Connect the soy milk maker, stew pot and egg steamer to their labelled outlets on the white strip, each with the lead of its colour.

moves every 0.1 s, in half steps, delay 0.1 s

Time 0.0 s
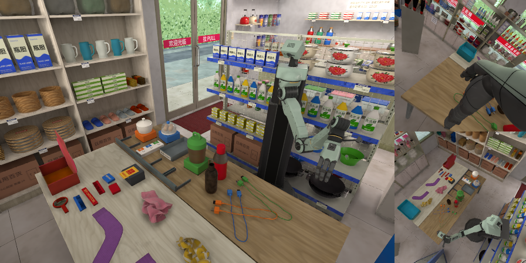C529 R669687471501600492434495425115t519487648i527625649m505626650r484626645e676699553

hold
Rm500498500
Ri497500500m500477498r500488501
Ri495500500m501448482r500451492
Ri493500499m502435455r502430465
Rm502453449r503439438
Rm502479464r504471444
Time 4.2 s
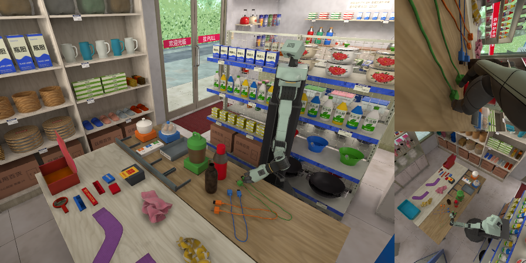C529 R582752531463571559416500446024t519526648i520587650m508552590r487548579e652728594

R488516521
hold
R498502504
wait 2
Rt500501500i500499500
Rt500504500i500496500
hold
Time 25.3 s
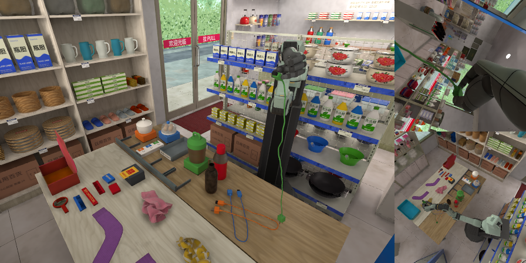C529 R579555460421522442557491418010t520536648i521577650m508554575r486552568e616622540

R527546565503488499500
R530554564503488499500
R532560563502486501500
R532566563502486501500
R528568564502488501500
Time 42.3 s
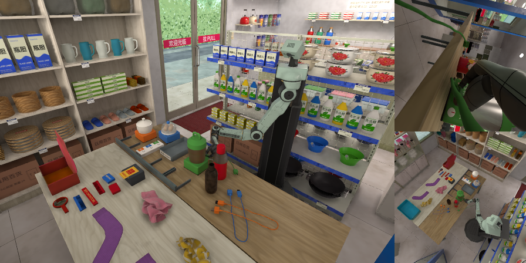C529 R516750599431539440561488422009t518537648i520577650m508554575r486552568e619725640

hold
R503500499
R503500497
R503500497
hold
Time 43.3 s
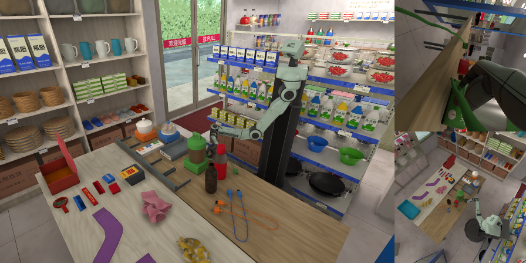C529 R517750599437548440564489424009t518537648i520577650m508554575r486552568e616723639

R495496497520488481500
R495496496519486482500
R495494496517488482500
R495496497517490482500
R496498498511492490500
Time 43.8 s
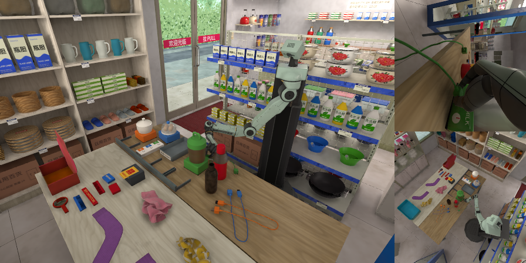C529 R516750598454568443571490430009t518537648i520577650m508554575r486552568e604716639

hold
hold
hold
hold
hold
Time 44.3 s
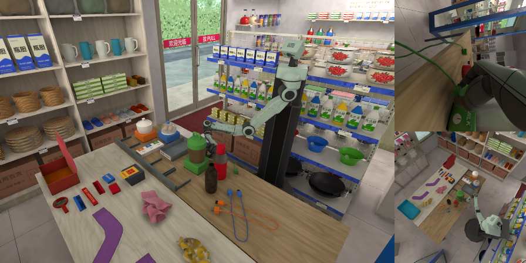C529 R516750598458572444572490432009t518537648i520577650m508554575r486552568e600713638

hold
hold
hold
hold
hold
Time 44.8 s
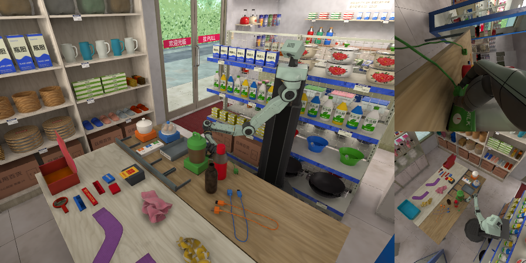C529 R516750598458572444572490432009t518537648i520577650m508554575r486552568e600713638

hold
hold
hold
hold
hold
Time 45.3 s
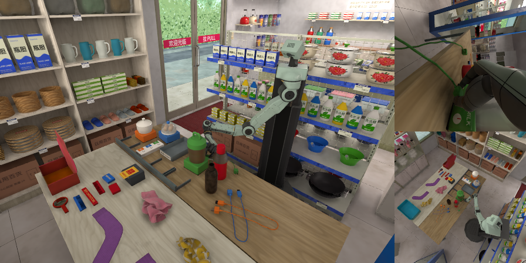C529 R516750598458572444572490432009t518537648i520577650m508554575r486552568e600713638

hold
hold
hold
R496498494503502499500
R492498490
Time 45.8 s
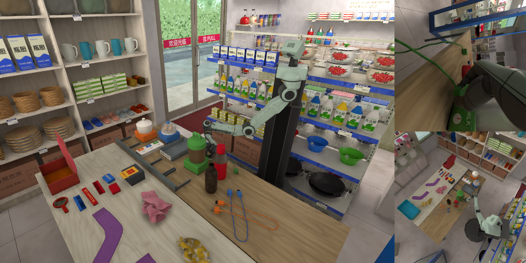C529 R516750598458572445572490432009t518537648i520577650m508554575r486552568e600713638

R492500490
R493500492
R493498492
R493498492
R493500490
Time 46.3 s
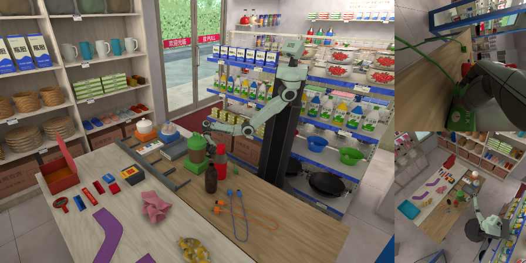C529 R514750595458572446572490431009t518537648i520577650m508554575r486552568e598712637

R492500490
R492500490
R492500490
R491500487
R489500486
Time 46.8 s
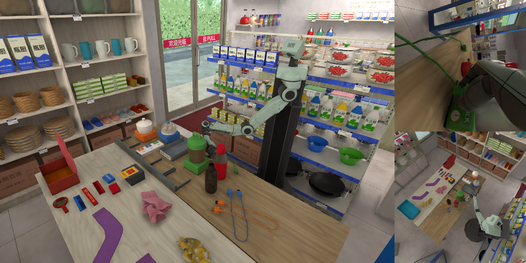C529 R512750594458573446572490431009t518537648i521577650m508554575r486552568e597711636

R490502489
hold
hold
R495500496t501519495i503480494
R500500500500500500500t500506499i501494499
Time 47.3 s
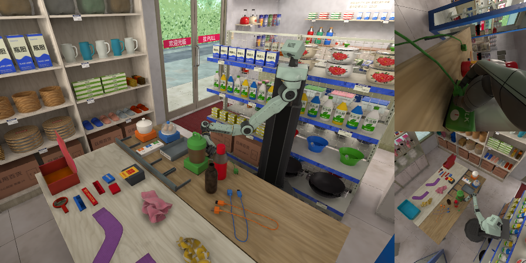C529 R512750594458573446572491431010t519537648i521577650m508554575r486552568e596710636

Rt500499500i500501500
hold
Rt501500500i500501500
Rt501500500
Rt500497500i499503500
Rt501493499i499507499m500499505r500498504
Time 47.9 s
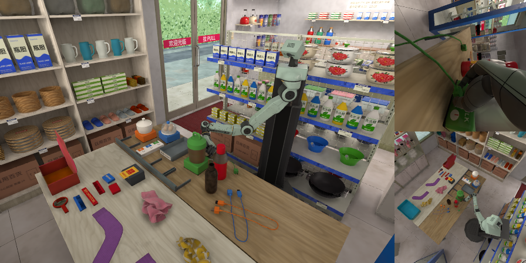C529 R512750593458573446572491431013t519534649i521579651m508554575r486552568e596710636

Rt501488499i499510499m500498508r501497507
Rt501490500m500499510r501497508
Rt500494501m500500507r500499507
R502498501t500499501i500501500m500500506r500500505
R511478510t500498500i500503500m500500504
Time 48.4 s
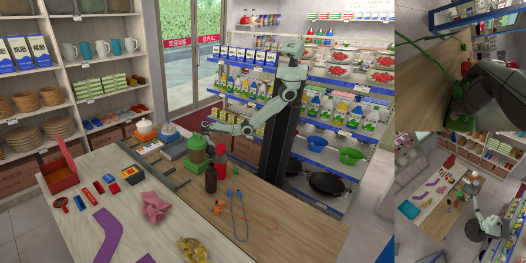C529 R512750593458573446572490431030t519522649i519590650m508552586r487548577e596710636

R525450518499498502500t500496500i500505500r500500502
R546442501494494508500
R566452471491490515500t500497500
R575466449490486517500
R577474439490484517500
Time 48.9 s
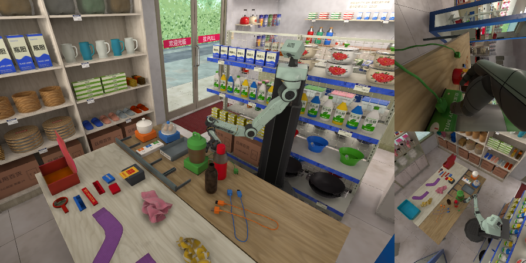C529 R523737591455566441576494435036t519518649i519594650m508552589r487549580e605717636

R578476437488484516500
R577476439489484515500
R579474440491482514500
R579474440491482514500
R579476440491482514500
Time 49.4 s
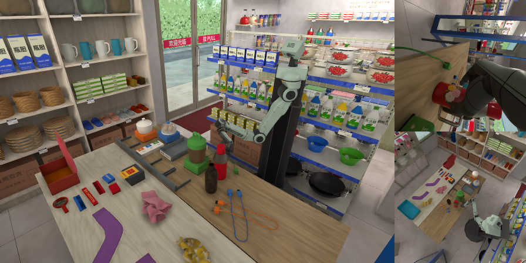C529 R545729574455554429585502447036t519518649i519595650m508552589r487549580e621726630

R577474439491482515500
R577474439491482515500
R575474438490482513500
R567474441490482511500
R559476448492484512500
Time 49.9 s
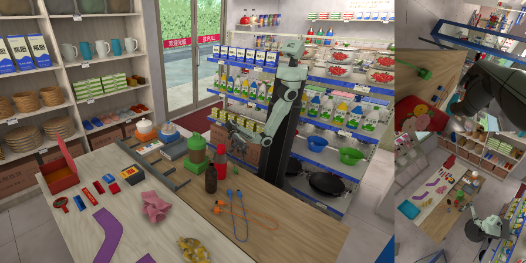C529 R566722556460542418592511461036t519518649i519595650m508552589r487549580e634731626

R539486468
R514494489497496503500
hold
hold
R500502500
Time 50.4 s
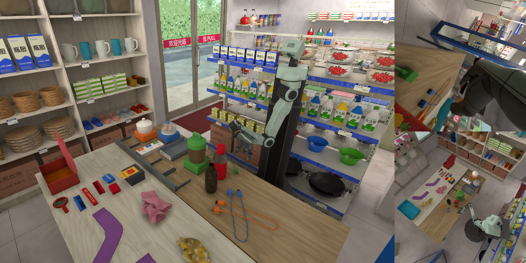C529 R573719550463538415593514466036t519518649i519595650m508552589r487549580e637731624

hold
hold
hold
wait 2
B500500496
B501500491
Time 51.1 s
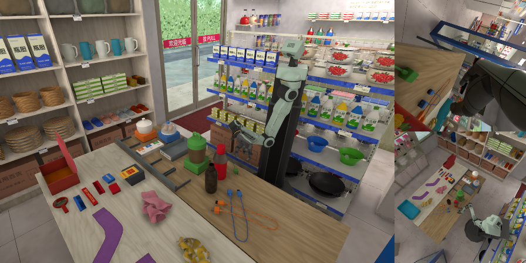C529 R573719550464538415593514466036t519518649i519595650m508552589r487549580e637732624

R500500500 B501500485
B501500479
B502500474
R499500502 B502500469
B502500464
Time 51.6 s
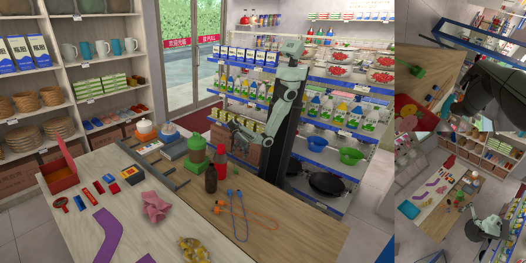C529 R567719556458538417591514460036t519518649i519595650m508552589r487549580e636732626

B503500459
B503500455
B503500451
B503500447
B504500444
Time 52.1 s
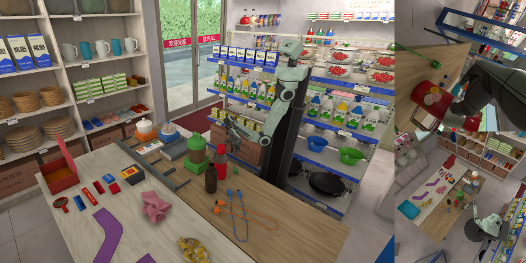C529 R552719573445538425583514446036t519518649i519595650m508552589r487549580e632731631

B504500441
B504500438
R499500502 B504500436
B505500434
B505500433
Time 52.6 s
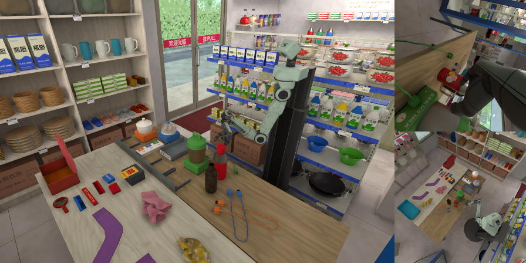C529 R537719601429538440568514428036t519518649i519595650m508552589r487549580e627731638

B504500433
B504500432
B505500432
B505500433
B504500434
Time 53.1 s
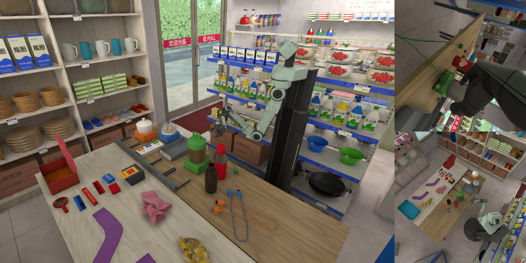C529 R528719636416538461547514413036t519518649i519595650m508552589r487549580e625731648

B504500435
B505500437
B504500440
B504500442
B504500446
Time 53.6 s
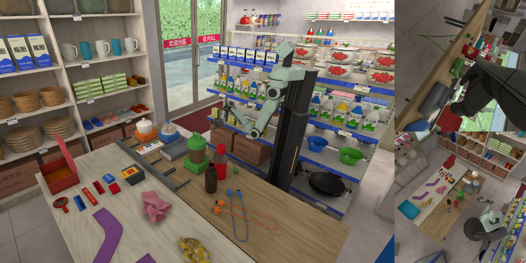C529 R528719670409538483524514404036t519518649i519595650m508552589r487549580e625731657

B504500450
B503500454
R499500497 B503500457
B502500462
B502500467
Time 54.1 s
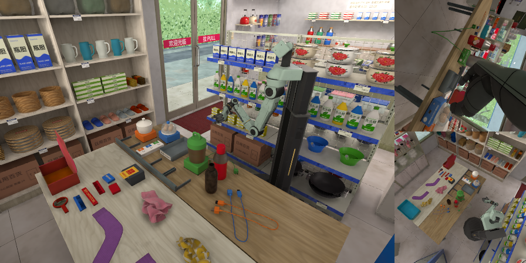C529 R533719695407538500505514401036t519518649i519595650m508552589r487549580e626731664

B502500473
B502500478
B501500483
R499500497 B501500488
B501500494
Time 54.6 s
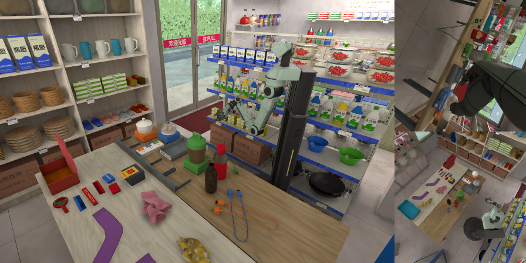C529 R538719707408538510495514401036t519518649i519595650m508552589r487549580e628731668

B503500498
B512500500
B524500501
B536500500
B545500499
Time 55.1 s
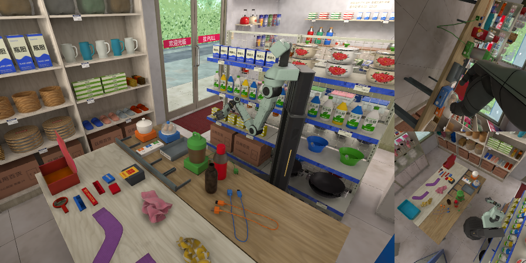C529 R534718709408537511494514401036t519518649i519595650m508552589r487549580e623732668

B551500498
B553500499
B551500499
B547500499
B541500499
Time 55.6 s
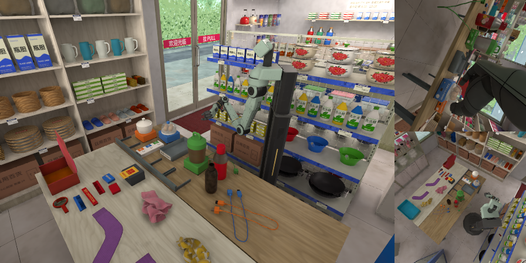C529 R506719712408538511494514401036t519518649i519595650m508552589r487549580e595732671

B531500500
B519500500
R504496500500500500500
hold
hold
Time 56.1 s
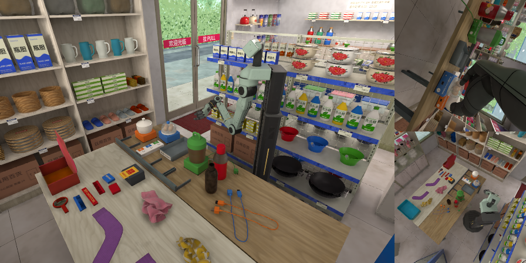C529 R491719714408538511494514401036t519518649i519595650m508552589r487549580e581731673

hold
hold
hold
hold
R503500495t500501500
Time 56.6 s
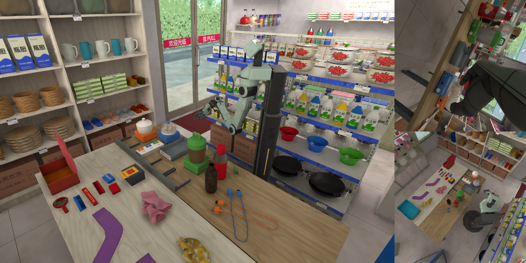C529 R492719714408538511494514401036t519518649i519595650m508552589r487549580e581731673

R504500462500494500500t500504500i500496500
R507500428500486500500t500505500
R512502408499482497500t501513499i501489499m500500497r500500497
R514502398499480497500t500501500i500499500m499500500r500500501
R515500397498480499500t500498500m500500501r500500501
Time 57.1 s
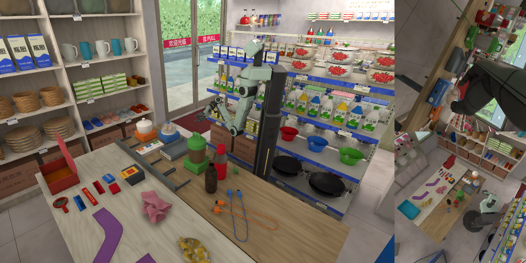C529 R494719700408539503502514401028t519524649i520589650m508552589r487549579e583733667

R514500398498480499500
R515500397498478499500
R515498397498478499500
R517498398498478499500
R519498397498476499500
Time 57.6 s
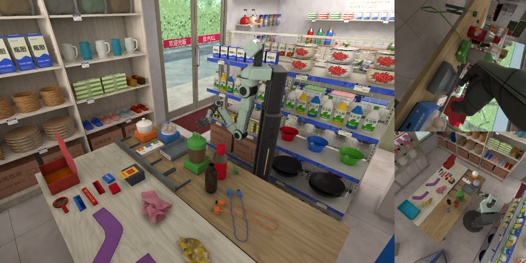C529 R498719670409540486521513403030t519522649i520591650m508552590r487549580e590735655

R521498397499474497500
R522498400497474497500
R524496401497474497500
R527496400500472496500
R530498402500470496500
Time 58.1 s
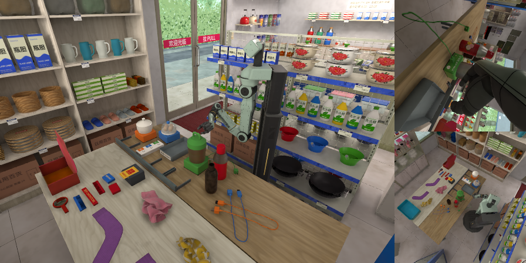C529 R504718641416542466542512410030t519522649i520591650m508552590r487549580e597735649

R534498403498470495500
R539496406498470495500
R544496406500468496500
R548498410500466496500
R552500412500466496500
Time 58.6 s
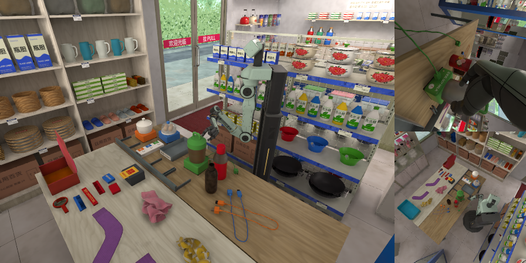C529 R515718613430546445566510425030t519522649i520591650m508552590r487549580e600735649

R557504414500466496500
R560508418500464496500
R564514424501464494500
R567520427501464494500
R570528431501462494500
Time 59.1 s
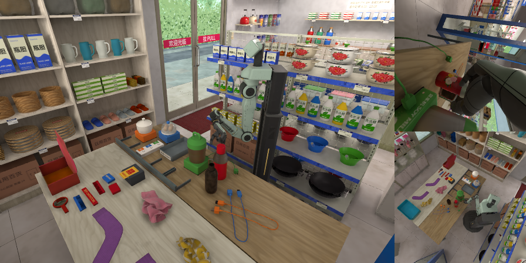C529 R532719589453550427586508450030t519522649i520591650m508552590r487549580e600735651

R572536436502462492500
R571546442503462493500
R569552446503464495500
R565554451503466495500
R560554455503468493500
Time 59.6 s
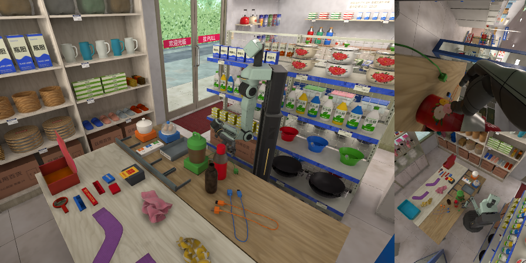C529 R553730571483553417598504482030t519522649i520591650m508552590r487549580e601735653

R548546463503474495500
R535536472502480496500
R518522484501488498500
hold
hold
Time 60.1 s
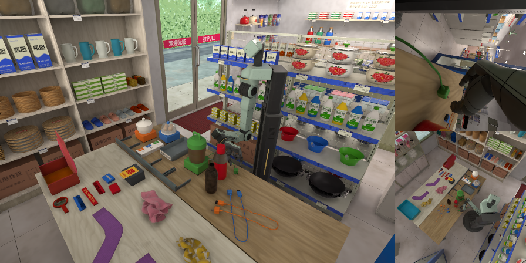C529 R566742562503556417600500503030t519522649i520591650m508552590r487549580e598735653

hold
hold
R500500500
hold
R499498502
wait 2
R500500500
hold
R502510496
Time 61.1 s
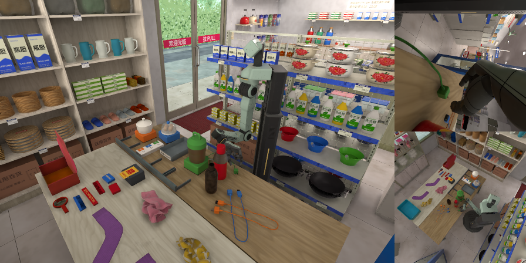C529 R565741562503556417600500504030t519522649i520591650m508552590r487549580e598735653

R501530487
R500542485
R501542487
R502538492
R500530496
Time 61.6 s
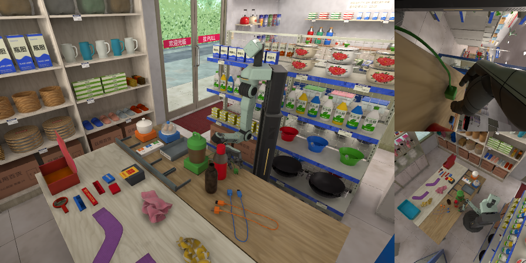C529 R566749559503555417600500504030t519522649i520591650m508552590r487549580e599735654

R501518498
R501508498
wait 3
Rt500504500i500497500
Rt500505500i500496500
Rt500505500i500496500
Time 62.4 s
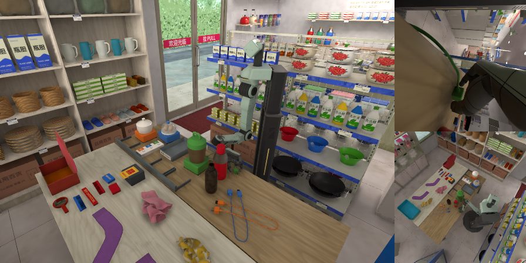C529 R566754559503555417600500504030t519522649i520590650m508552590r487549580e599735654

Rt500504500i500496500
Rt500504500i500496500
Ri500496500
Rt500504500i500496500
Rt500504500i500496500
Rt500504500i501496500
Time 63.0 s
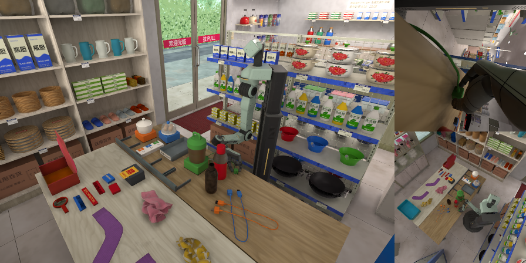C529 R566754559503556417600500504018t520530649i520583650m508552590r487549580e599735654

Rt500504500i501496500
Rt500503499i500496499
Rt501513496i502487496m500500497r500500497
Rt502523493i503478493m500499496r500500496
Rt502526492i504476492
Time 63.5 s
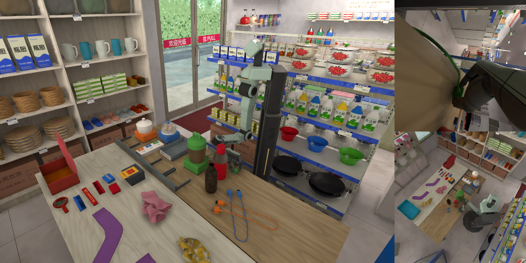C529 R566754559503556417600500504014t520533648i520580650m508552589r487549579e599735654

Rm500500496r500500497
Ri504476492m500500496r500500497
Rm500500496r500500497
Rm500500496r500500497
Rm500500496r500501497
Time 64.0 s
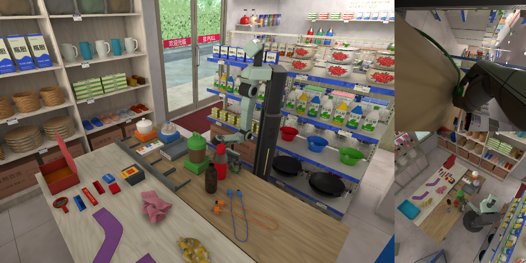C529 R566754559503556417600500504012t520534648i521579649m508552583r487549574e599735654

hold
Rt503525492m500501497r500501497
R495474502498502499500
R490438508497504497500m500501498r500501497
R480416519494508495500m500501498
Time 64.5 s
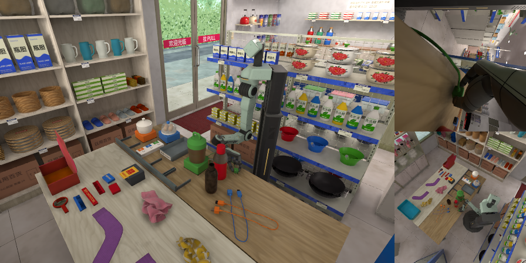C529 R565752559502555417600500503012t520534648i521579649m508553577r487550569e599735654

R470410530490514493500
R464410540485516493500
R465414548484518492500
R464418554485520495500
R465420556484520497500
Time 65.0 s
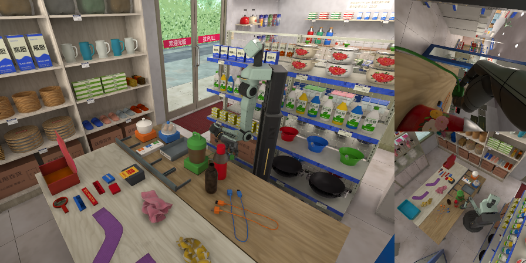C529 R557727568495547412599493490013t520534648i521579649m508554576r486551568e599735653

R464422558481522498500
R461426559480526500500
R456430561480528500500
R452434561479528501500
R445440556479530503500
